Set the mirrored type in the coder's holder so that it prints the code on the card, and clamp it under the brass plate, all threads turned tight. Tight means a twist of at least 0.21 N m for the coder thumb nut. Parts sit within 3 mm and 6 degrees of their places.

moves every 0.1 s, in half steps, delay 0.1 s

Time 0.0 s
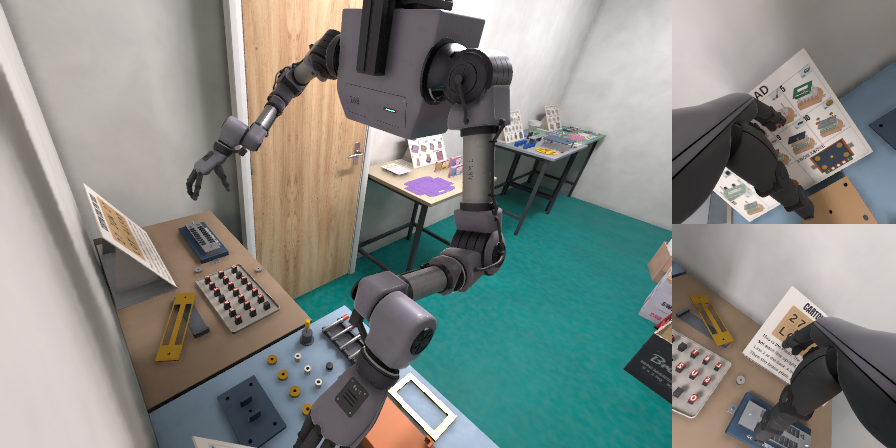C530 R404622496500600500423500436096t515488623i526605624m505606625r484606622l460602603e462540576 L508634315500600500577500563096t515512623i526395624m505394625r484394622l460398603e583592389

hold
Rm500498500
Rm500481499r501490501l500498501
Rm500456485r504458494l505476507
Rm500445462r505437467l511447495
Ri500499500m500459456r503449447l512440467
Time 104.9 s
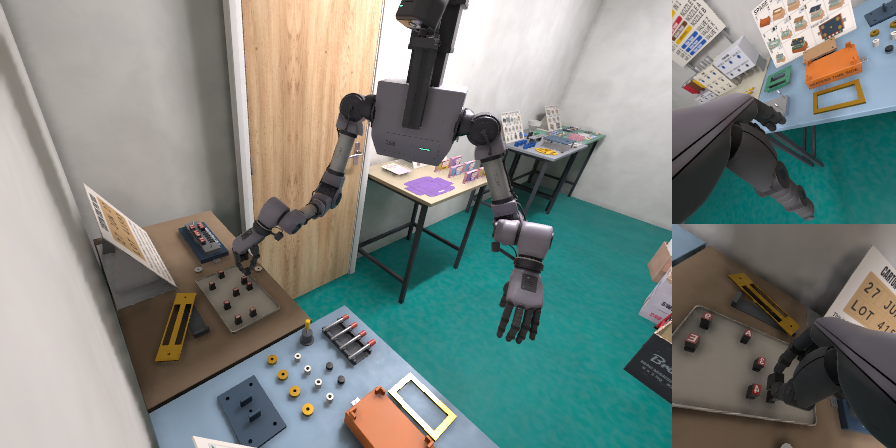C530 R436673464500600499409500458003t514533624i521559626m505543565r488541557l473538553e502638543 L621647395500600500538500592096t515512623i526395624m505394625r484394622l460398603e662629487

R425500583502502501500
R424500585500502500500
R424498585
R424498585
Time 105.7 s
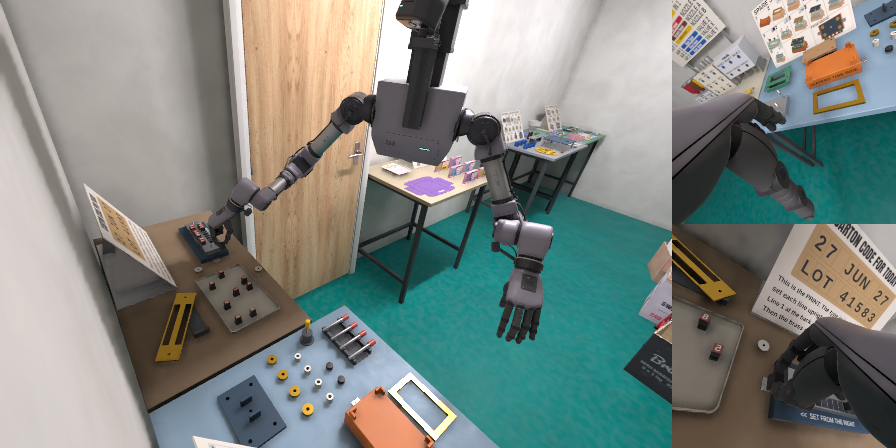C530 R405673500500600500408500460003t514533624i521559626m505544563r488542556l472539551e471620580 L621647395500600500538500592096t515512623i526395624m505394625r484394622l460398603e662629487

R424500585
R426500581
R427500579500502500500
R432506575
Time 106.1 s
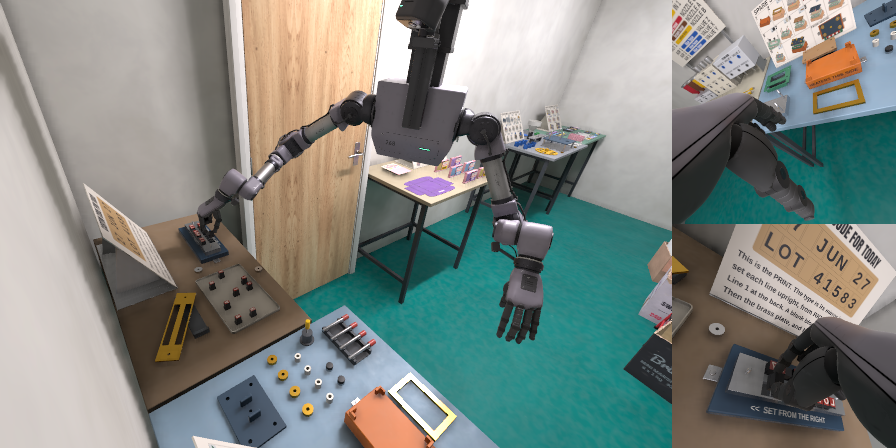C530 R389673518500600499408499461003t514533624i521559626m505544563r488542556l472539551e460604591 L621647396500600500538500592096t515512623i526395624m505394625r484394622l460398603e662629487

R443516565
R465526541
R487530516
R500522500
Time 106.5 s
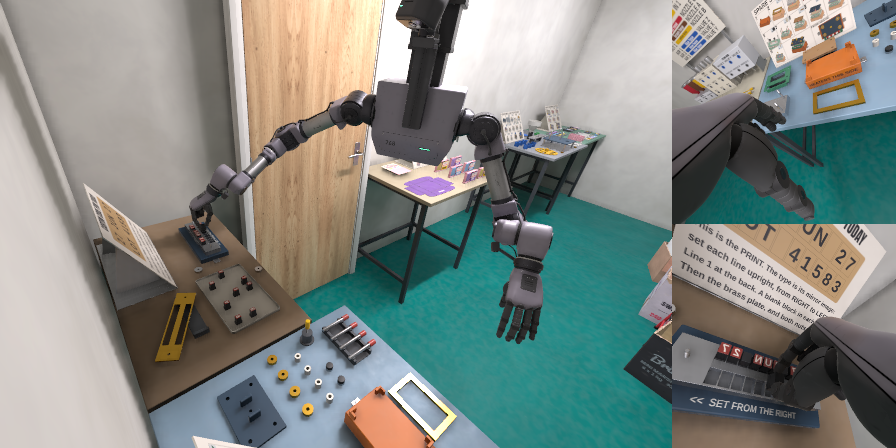C530 R377676531500600499408500462003t514533624i521559626m505544563r488542556l472539551e457599592 L621647396500600500538500592096t515512623i526395624m505394625r484394622l460398603e662629487

R501510498
hold
hold
R500500504499502502500
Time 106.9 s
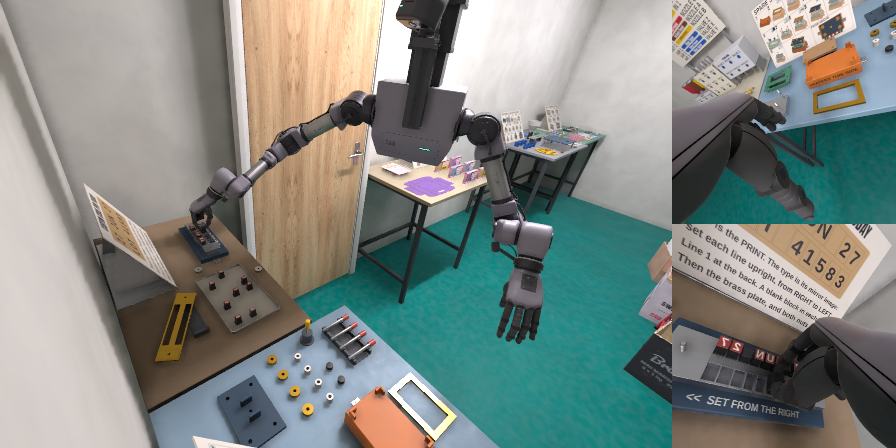C530 R377679531500600500408499462003t514533624i521559626m505544563r488542556l472539551e459602591 L621647396500600500538500592096t515512623i526395624m505394625r484394622l460398603e661629487

R500500509
R500502509
R498504504498500499500
R500510500
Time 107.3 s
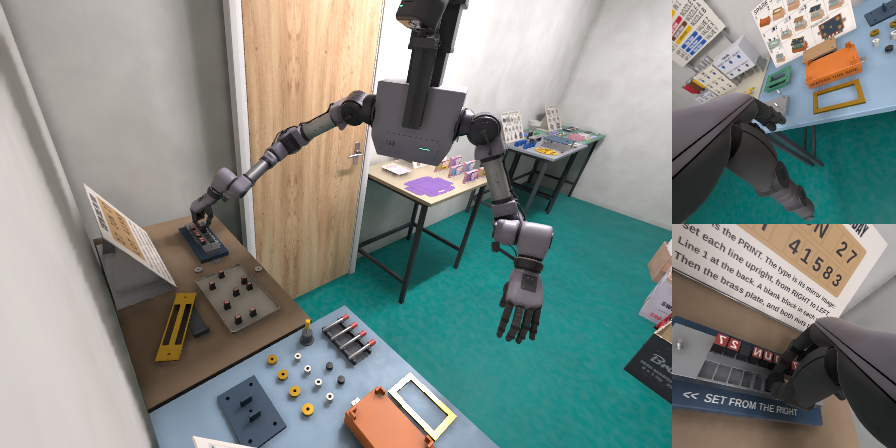C530 R377679532499600499407499462003t514533624i521559626m505544563r488542556l472539551e459602592 L621647396500600500538500592096t515512623i526395624m505394625r484394622l460398603e661629487

R501512498
R503510499
hold
hold
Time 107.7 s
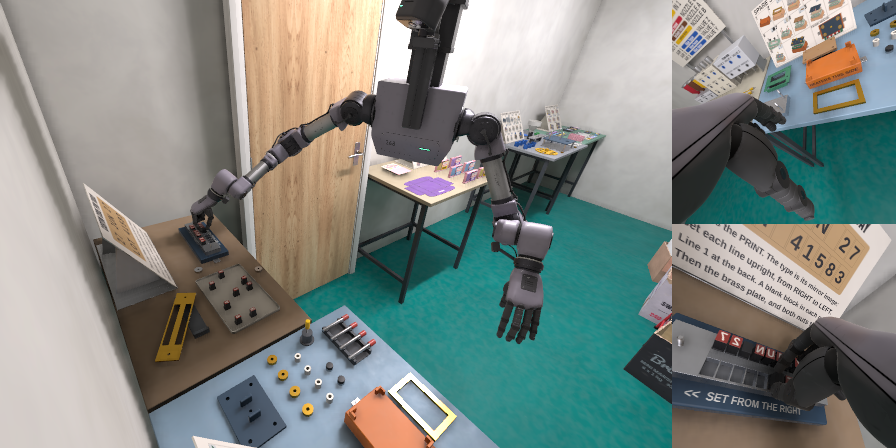C530 R377681532499600498407499462003t514533624i521559626m505544563r488542556l472539551e460604591 L621647395500600500538500592096t515512623i526395624m505394625r484394622l460398603e661629487

hold
R498490499
R498482499
R500484496
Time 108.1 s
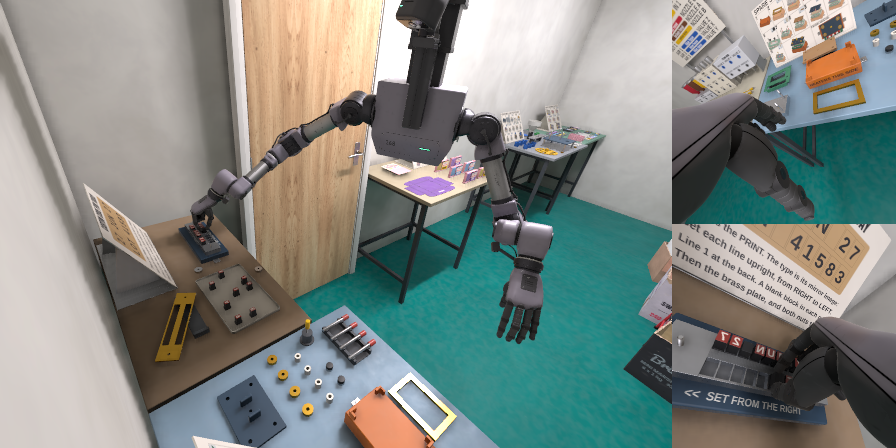C530 R377681532499600498407499462003t514533624i521559626m505544563r488542556l472539551e459603591 L621647395500600500538500592096t515512623i526395624m505394625r484394622l460398603e661629487

R502492492503498499500
R502500492
R500504496
hold
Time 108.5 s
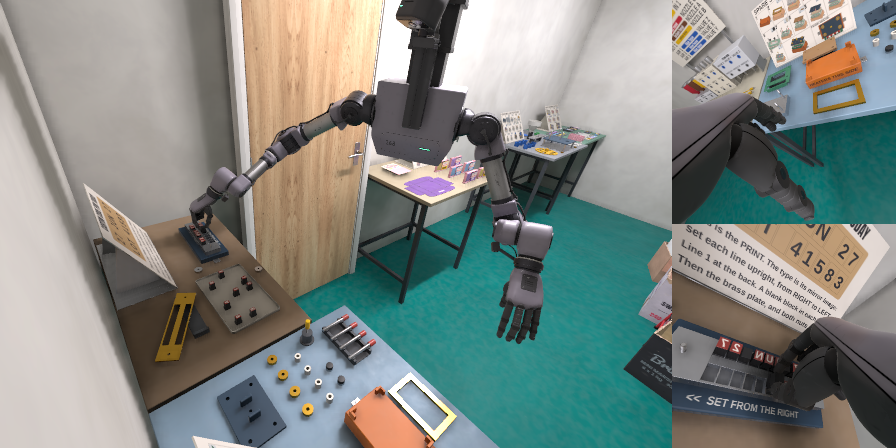C530 R377679531499600499408499462003t514533624i521559626m505544563r488542556l472539551e458602591 L621647395500600500538500592096t515512623i526395624m505394625r484394622l460398603e661629487

hold
hold
R499500506496502503500
R501500512494502503500
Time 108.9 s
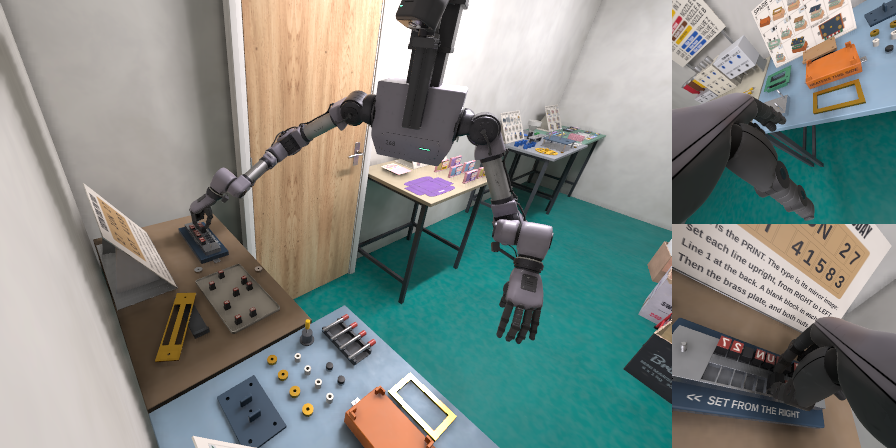C530 R377679531500600499408499462003t514533624i521559626m505544563r488542556l472539551e459603591 L621647395500600500538500592096t515512623i526395624m505394625r484394622l460398603e661629487

R501502512
R501504503499500502500
R501510498
R501514498
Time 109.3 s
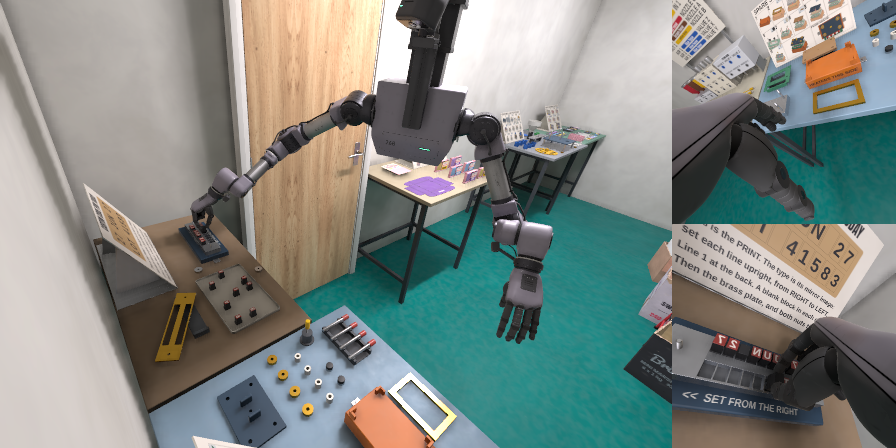C530 R377679533498600497407497462003t514533624i521559626m505544563r488542556l472539551e459602593 L621647396500600500538500592096t515512623i526395624m505394625r484394622l460398603e661629487

hold
R498502499
hold
hold
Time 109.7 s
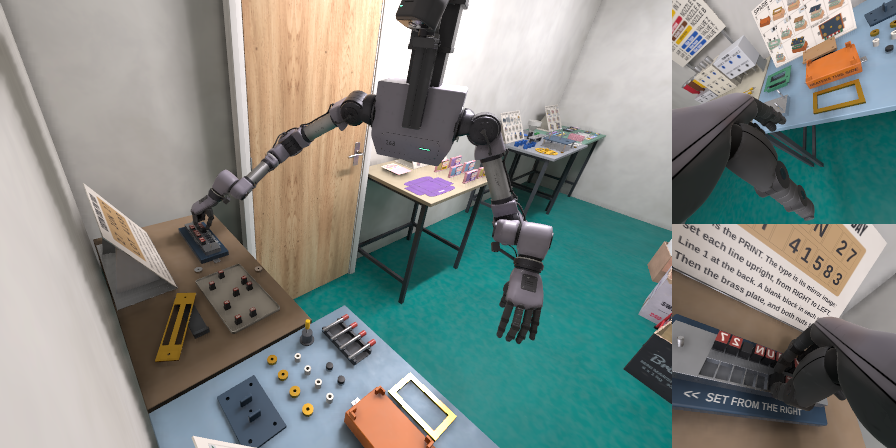C530 R377681532497600497407496462003t514533624i521559626m505544563r488542556l472539551e460604591 L621647395500600500538500592096t515512623i526395624m505394625r484394622l460398603e661629487

R500490500
R500482500
R498484495501500498500
R500494491505498496500
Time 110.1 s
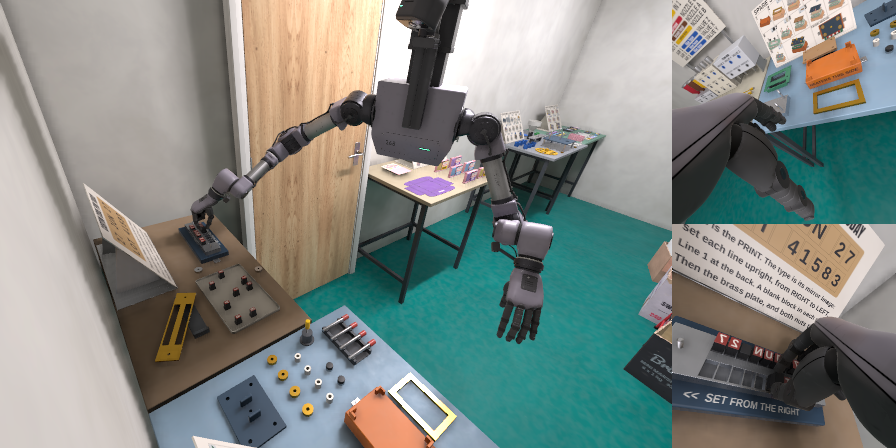C530 R377680532497600497407496462003t514533624i521559626m505544563r488542556l472539551e459602593 L621647395500600500538500592096t515512623i526395624m505394625r484394622l460398603e661629487

R502500492505498496500
R500502496
hold
R500502500
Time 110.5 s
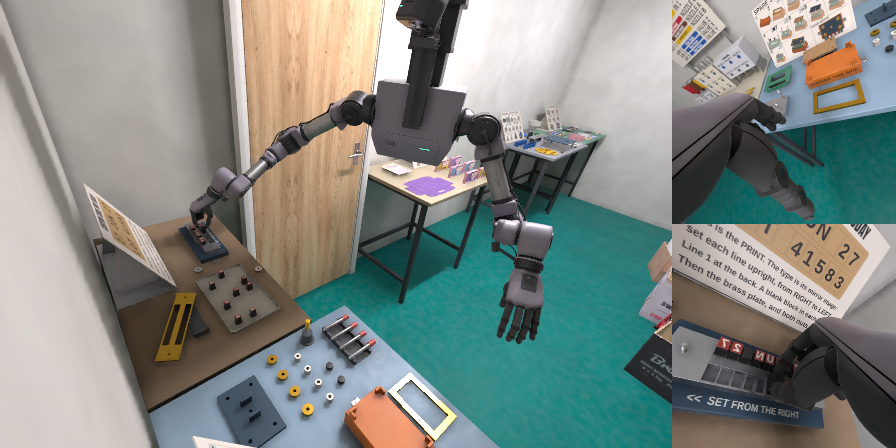C530 R377679531500600499408499461003t514533624i521559626m505544563r488542556l472539551e459602591 L621647395500600500538500592096t515512623i526395624m505394625r484394622l460398603e661629487

Rt504510497i499490496r500501499l500501500
hold
hold
R500500504499502502500
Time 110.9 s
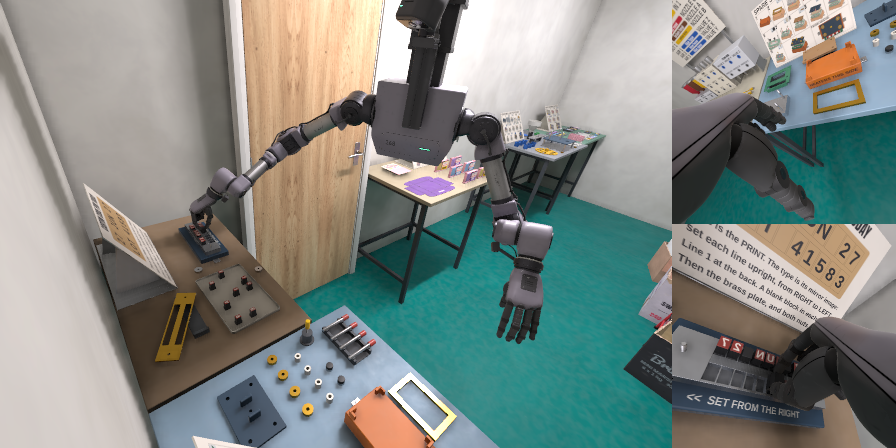C530 R377679531500600499408499462003t515533624i521559625m505544563r488543556l472540551e459602591 L621647395500600500538500592096t515512623i526395624m505394625r484394622l460398603e661629487

R502502510500502504500
hold
R501504503
R498508499t501510497
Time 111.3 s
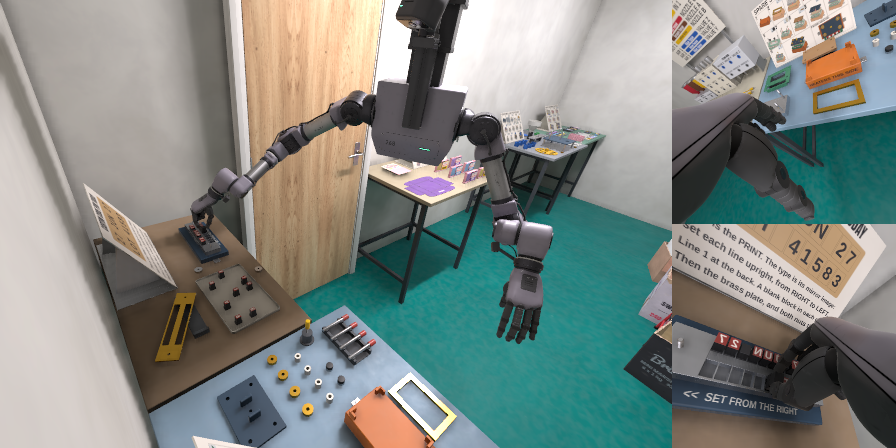C530 R377679533498600499407498462003t516533624i521559625m505544563r488543556l472540551e459602592 L621647396500600500538500592096t515512623i526395624m505394625r484394622l460398603e661629487

R500512500
R502510501
hold
hold
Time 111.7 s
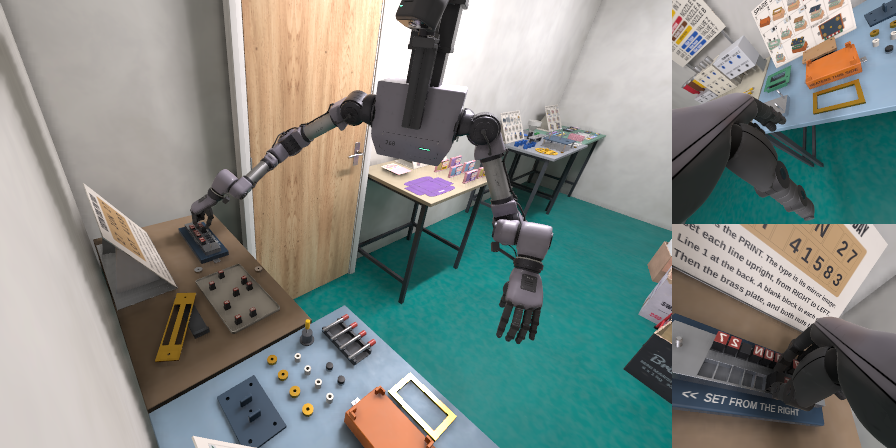C530 R376680532497600499407497462003t515534624i521559625m505544563r488543556l472540551e460603591 L621647396500600500538500592096t515512623i526395624m505394625r484394622l460398603e661629487

R503504499
Rt502507498i499492497
R500506500t501502499i500497499
R500510500t500499500i500501500
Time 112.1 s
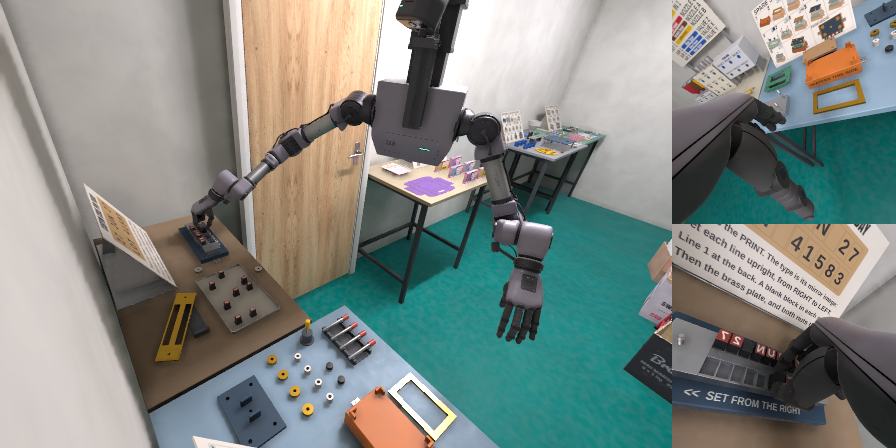C530 R377681532498600499407497462003t514534624i521559625m505544563r488543556l472540551e460604591 L621647396500600500538500592096t515512623i526395624m505394625r484394622l460398603e661629487

hold
Ri500501500
Rt500499500i500501500
R502500501t500498500i500503500
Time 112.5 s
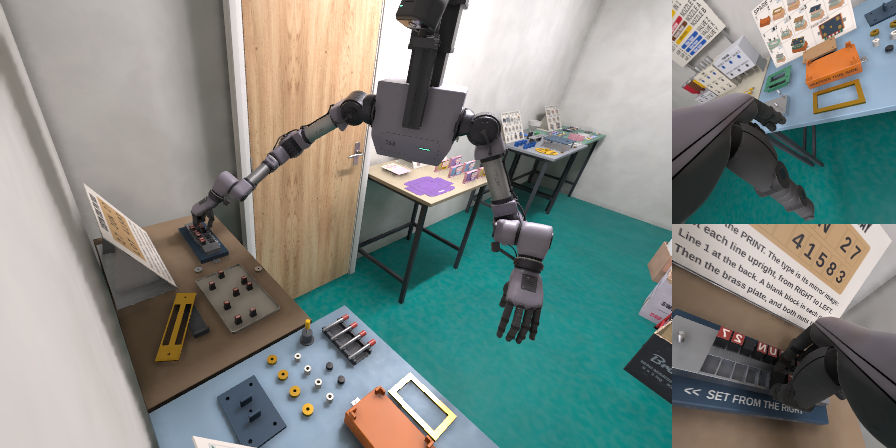C530 R377683532498600499407498462005t514532624i522560625m505544563r488543556l472540551e461605590 L621647395500600500538500592096t515512623i526395624m505394625r484394622l460398603e661629487

Rt500497500i500503500
R501496498t500499500i500503500
R507476490i500503500
R519458476
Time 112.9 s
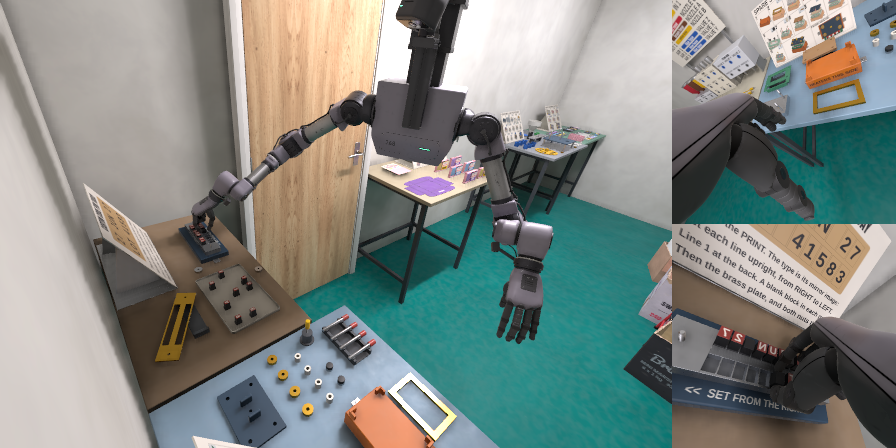C530 R377682532498600499407497462009t514530624i522562625m505544563r488543556l472540551e461605591 L621647396500600500538500592096t515512623i526395624m505394625r484394622l460398603e661629487

R543468452500498500500t501500500m500499504r500498503l500499503
R561488430m500499507r500499505l501498505
R575500417499498497500t501499500m500499507r500499505l501498506
R575500413m500500506r500499506
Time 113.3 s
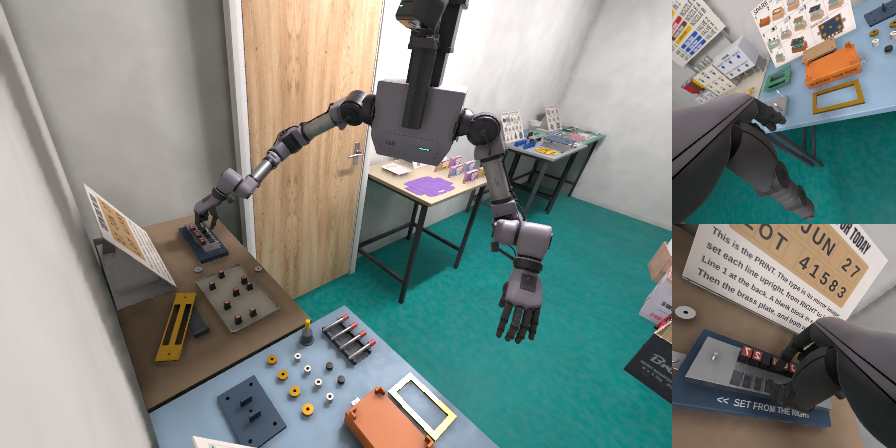C530 R383676526497600499408497462009t515530624i522564625m505544565r488542557l472540553e460603593 L621648396500600500538500592096t515512623i526395624m505394625r484394622l460398603e661629487

R574500415m500500504r500499505l500499503
R573500416501498498500m500500503r500499504
R572502418r500499502
R573500416l500500501
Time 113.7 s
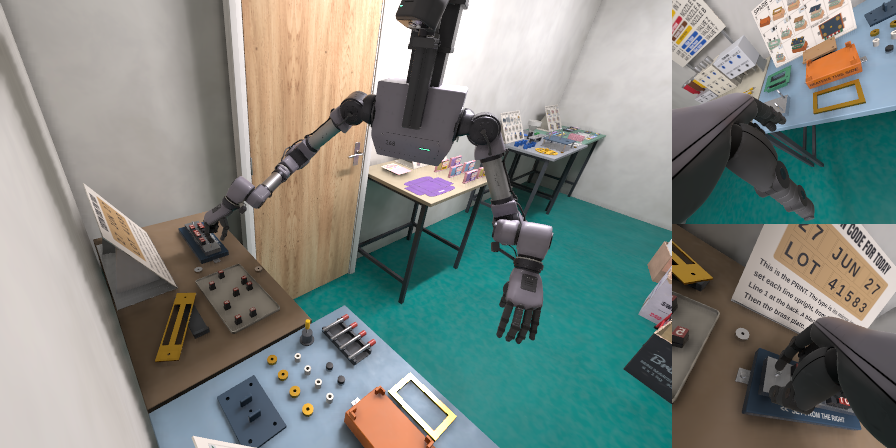C530 R401676505498600499408498461010t515529624i522564625m505543573r489541565l473537559e469618584 L621647395500600500538500592096t515512623i526395624m505394625r484394622l460398603e661629487

R572500418500498500500
R572502418
R574502415501498498500
R572500418501498498500
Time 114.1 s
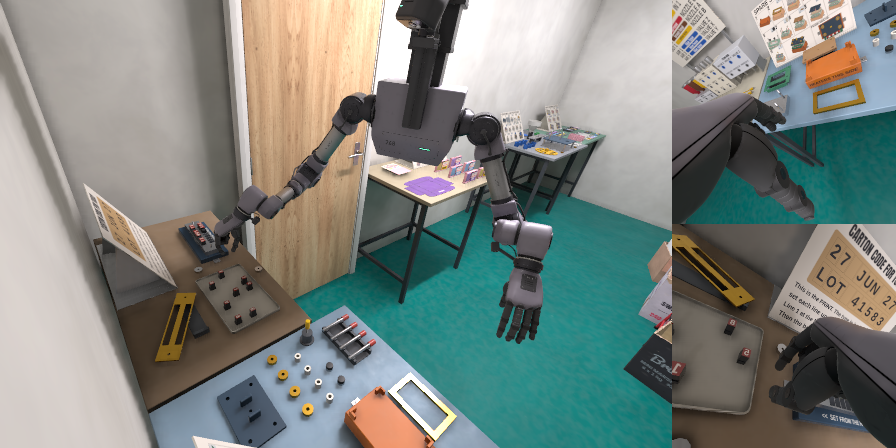C530 R416676487499600499408498460010t515529624i522564625m505543574r489540566l473537559e483631568 L621647396500600500538500592096t515512623i526395624m505394625r484394622l460398603e661629487

R573500416501498498500
R571504420
R563516427500498500500
R553530437500498500500
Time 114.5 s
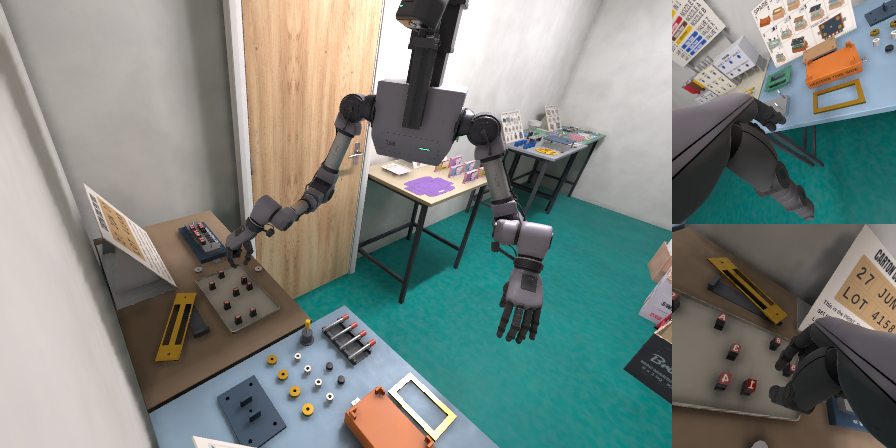C530 R432676470500600500409500459010t515529624i522565625m505543574r489540566l473537559e498638549 L621647395500600500538500592096t515512623i526395624m505394625r484394622l460398603e661629487

R532538465
R513538489
R500524500
hold
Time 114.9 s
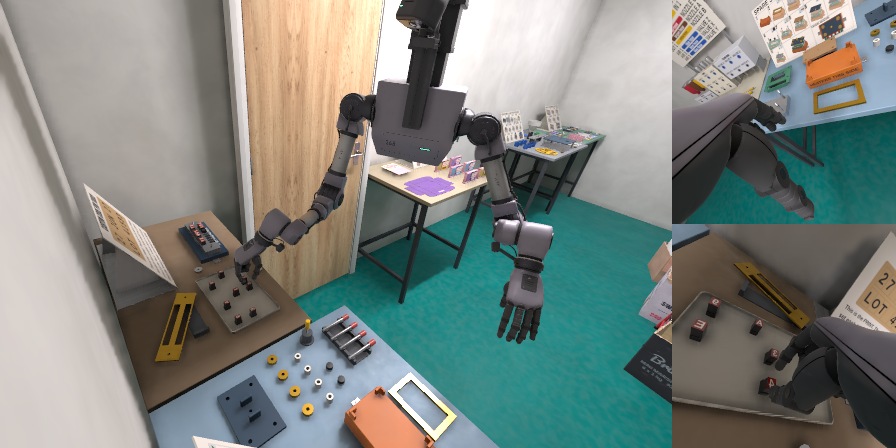C530 R440684461500600500409500458010t515529624i522565625m505543574r489540566l473537559e506638540 L621647395500600500538500592096t515512623i526395624m505394625r484394622l460398603e661629487

hold
R500500500
R502502501t500501500
R502512501t500504500i500496500
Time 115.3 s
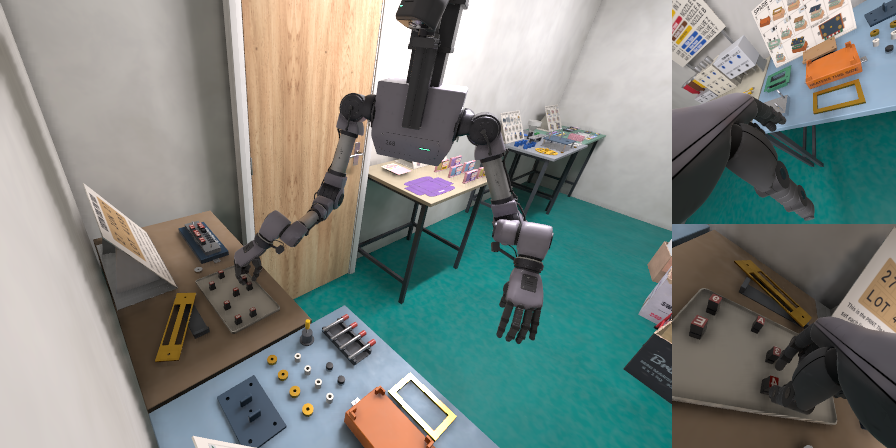C530 R439685461500600500409500458010t515529624i522565625m505543574r489540566l473537559e506638540 L621647396500600500538500592096t515512623i526395624m505394625r484394622l460398603e661629487

R501522503500498500500
R501520503t500504500i500496500
Rt500503500i500496500
R500504500t500501500i500499500
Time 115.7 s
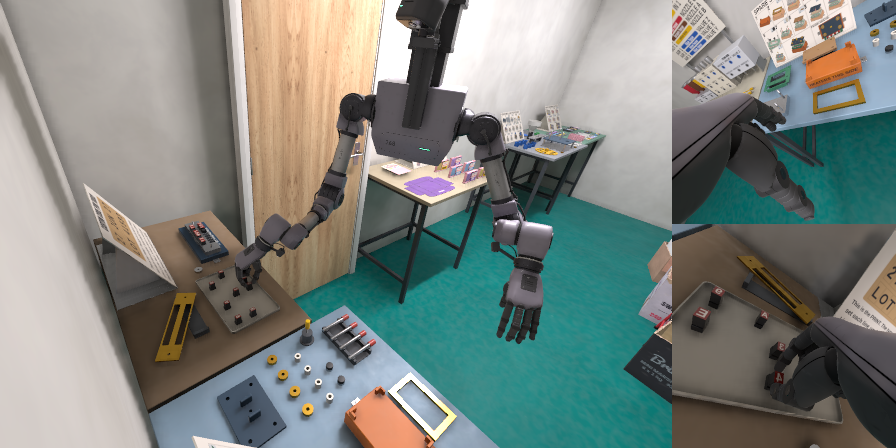C530 R440688461500600500410500457004t515533624i522561625m505543574r489540566l473537559e506639541 L621647396500600500538500592096t515512623i526395624m505394625r484394622l460398603e661629487

R500498500t501504498i500495498m500500499r500500499l500500499
R500472500t501509497i499492497m500500497r500500497l500500497
R495444504
R481432519i499492497m500500497r500500497l500500497
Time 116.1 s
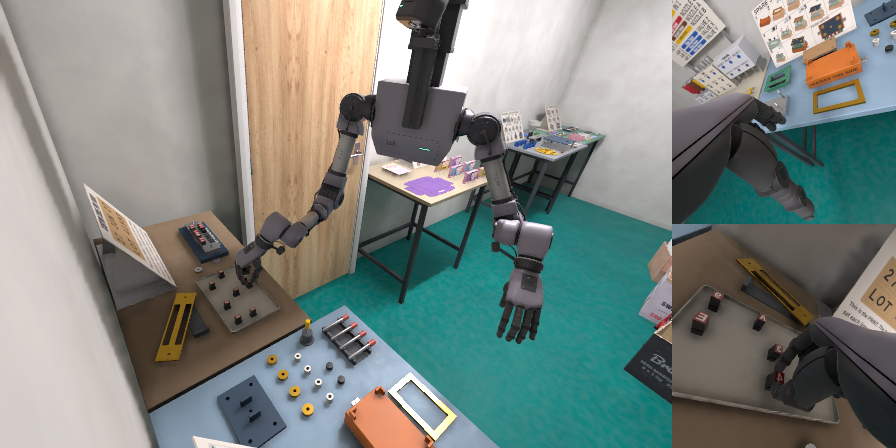C530 R440684461500600500410500457003t515534624i522560625m505543572r489540564l473537558e506639541 L621647396500600500538500592096t515512623i526395624m505394625r484394622l460398603e661629487

R464434540m500500497r500500497l500500498
R445456562501502498500m500500497l500500498
R431482577m500500497r500500497l500500498
R424498585500502500500
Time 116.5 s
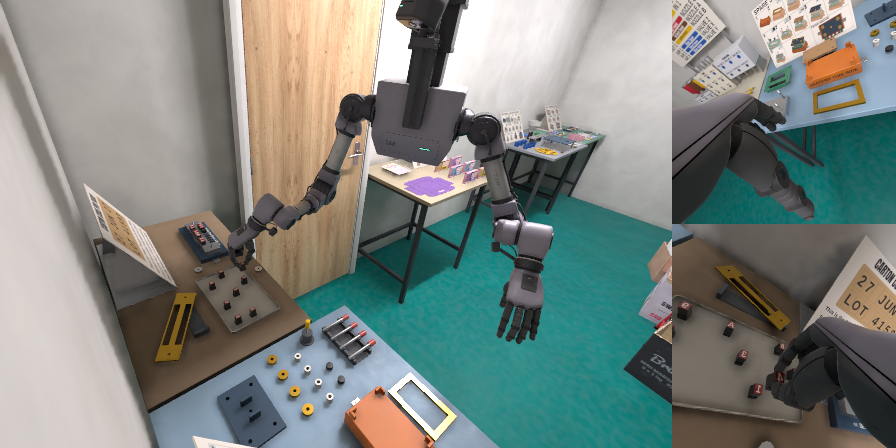C530 R431673471500600500409500458003t514534624i522559625m505543568r489540560l473537555e498638548 L621647395500600500538500592096t515512623i526395624m505394625r484394622l460398603e662629487

R423500584m500500497r500501497l500501498
R423500582500502500500
R426498581
R424500585500502500500t502508498m500501498r500501499l500501499
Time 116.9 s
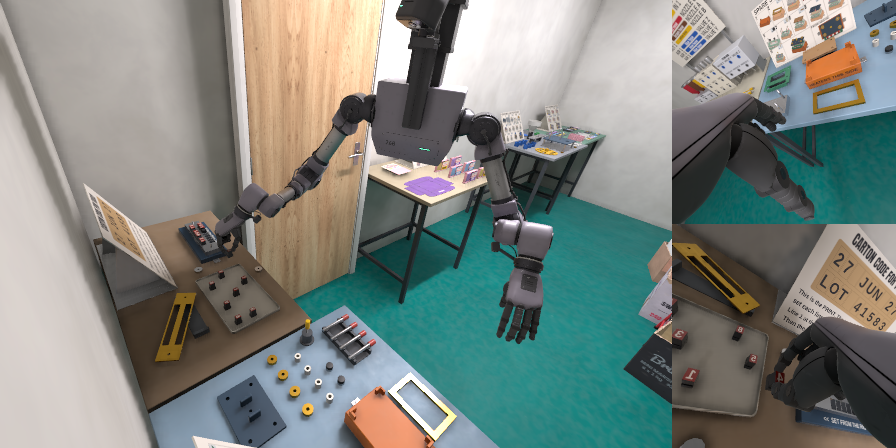C530 R415673489500600500409500459003t514534624i522559625m505543565r488541557l473538553e482631567 L621647395500600500538500592096t515512623i526395624m505394625r484394622l460398603e662629487

R424500585499502502500
R425500583
R426500581498502499500m500501499r500501499l500501499
R425498583
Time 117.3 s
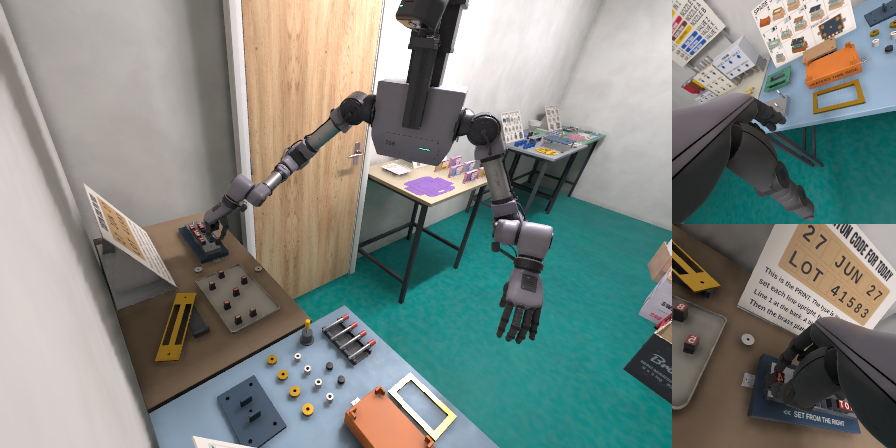C530 R399673506500600500408499460003t514534624i522559625m505544563r488542556l472539552e468616584 L621647396500600500538500592096t515512623i526395624m505394625r484394622l460398603e662629487

R425498583500502500500
R430504578
R437510569499502502500
R457522548
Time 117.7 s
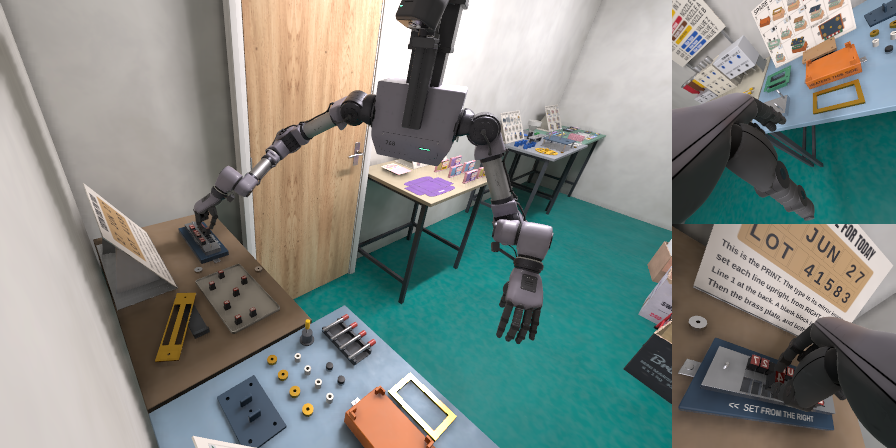C530 R383674524500600499408500461004t514534624i522559625m505545563r488543556l472540551e458601592 L621647395500600500538500592096t515512623i526395624m505394625r484394622l460398603e662629487

R483530520
R498524504
hold
R498500499502502501500
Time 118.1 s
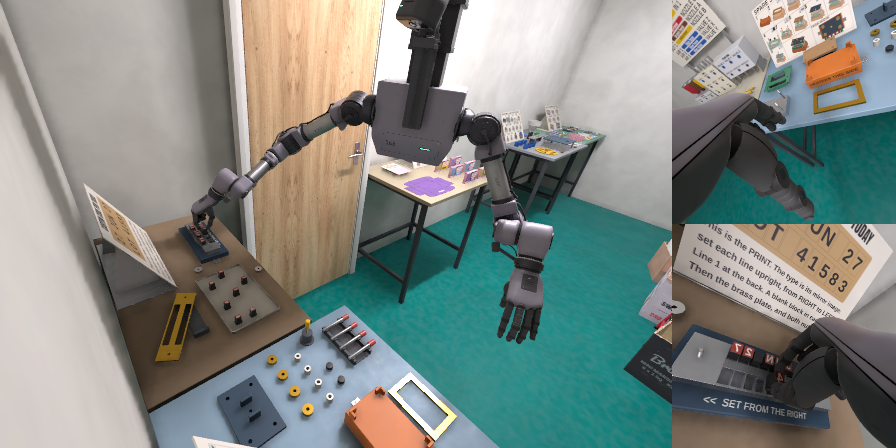C530 R380678528500600499408499461004t514534624i522559625m505545563r488543556l472540551e459602591 L621647395500600500538500592096t515512623i526395624m505394625r484394622l460398603e662629487

hold
hold
R502500505t503509498
R501500512497500501500
